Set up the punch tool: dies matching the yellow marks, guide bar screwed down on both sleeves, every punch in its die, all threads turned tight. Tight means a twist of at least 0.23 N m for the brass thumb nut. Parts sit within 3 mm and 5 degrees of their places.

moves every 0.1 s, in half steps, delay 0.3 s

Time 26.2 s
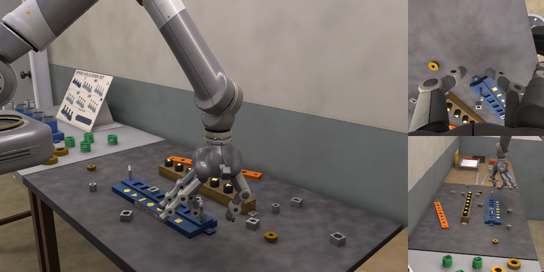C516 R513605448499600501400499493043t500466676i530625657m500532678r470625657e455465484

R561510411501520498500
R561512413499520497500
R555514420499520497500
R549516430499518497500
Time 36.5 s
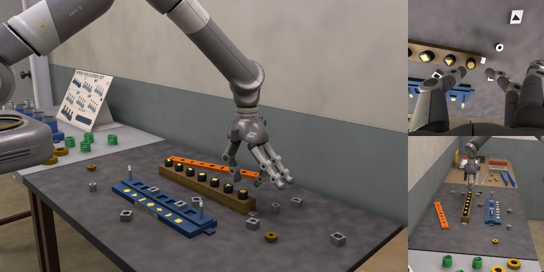C516 R538604506503600496578495438042t500466676i530619662m500531678r470625657e462476488

R585514516500494496500
R573516513
R557516510502496496500
R534520507
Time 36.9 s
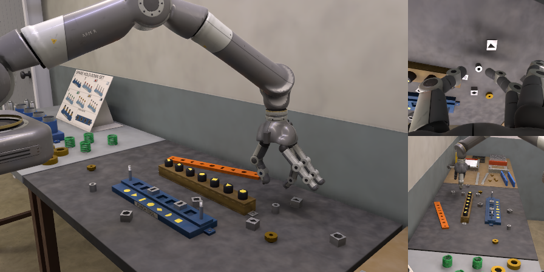C516 R559607510504600495581494442042t500466676i530619662m500531678r470625657e472497489

R515516505
R505510502
hold
hold
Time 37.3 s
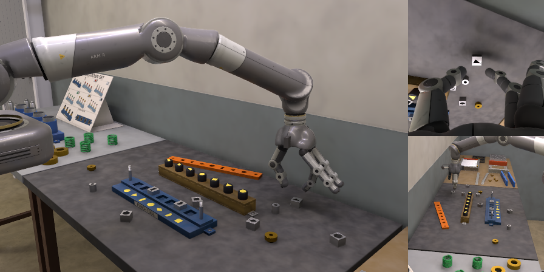C516 R569612512505600496582493444042t500466676i530619662m500531678r470625657e476511488

R500500500
hold
hold
R502506501
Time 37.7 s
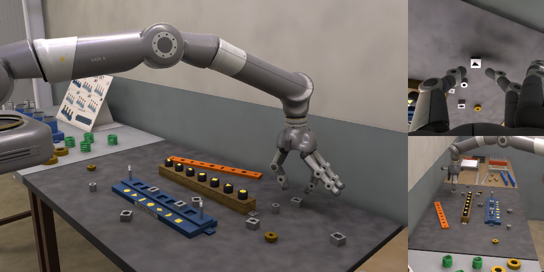C516 R570612512506600496582493444042t500466676i530619662m500531678r470625657e476512488

R502514501
R504528502498498499500
R506538501
R505538502500498500500
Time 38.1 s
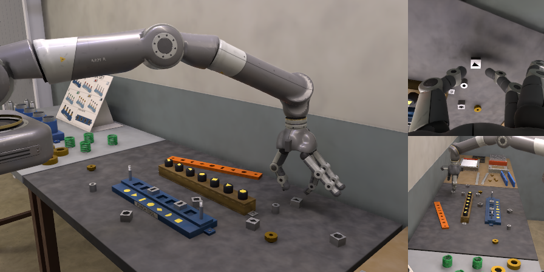C516 R570614512506600496582492444042t500466676i530619662m500531678r470625657e476513488

R502530501t500504500m500495500
R500520500t500512500m500488500
R500510500
Rt500502500m500496499
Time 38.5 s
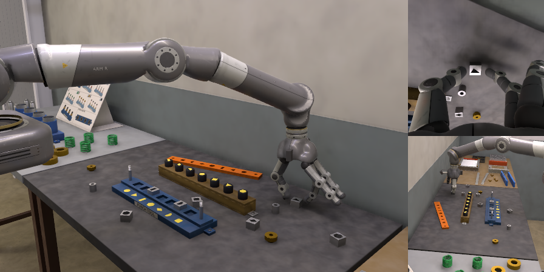C516 R571622513506600495583492445041t500467676i530619662m500531678r470625657e477522488

Rt500506498i500503497m500490496r500497502
Rt500510496i500499500m500482493r500493506
Rt500514495i500496503m500479492r500492507
Ri500495504m500482493r500492506
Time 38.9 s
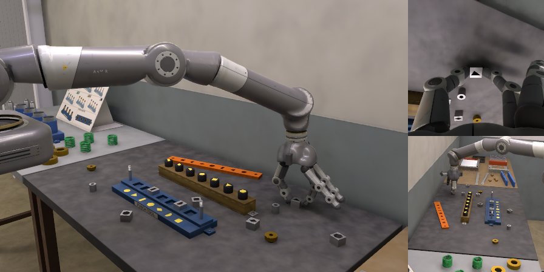C516 R571623513506600495583492445025t500474676i530619662m500522678r470624658e477523488

Ri500496503m500482493r500492506
Ri500498502r500492506
Ri500498501r500492505
Ri500498501r500492505
